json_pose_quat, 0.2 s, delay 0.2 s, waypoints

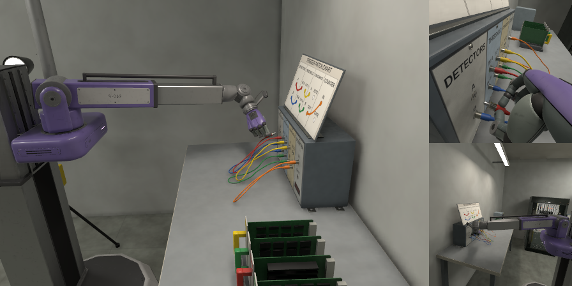R 849 104 113, 50 -4 -86, -6 -100 1, 0, tips 17 37 105, 20 56 104, 7 32 69, -8 28 63, -17 31 55. Base. Camera 638 -1113 589, -2 93 -37, 100 0 -5
{"arm": {"position": [0.849, 0.104, 0.113], "rotation": [0.012, 0.965, -0.030, 0.260], "gripper": 0.000, "thumb": [0.017, 0.037, 0.105], "index": [0.020, 0.056, 0.104], "middle": [0.007, 0.032, 0.069], "ring": [-0.008, 0.028, 0.063], "little": [-0.017, 0.031, 0.055]}, "base": [0.000, 0.000, 0.000]}

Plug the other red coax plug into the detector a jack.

{"arm": {"position": [0.857, 0.103, 0.118], "thumb": [0.019, 0.050, 0.097], "index": [0.021, 0.044, 0.095], "ring": [-0.008, 0.029, 0.063], "little": [-0.016, 0.031, 0.057]}}
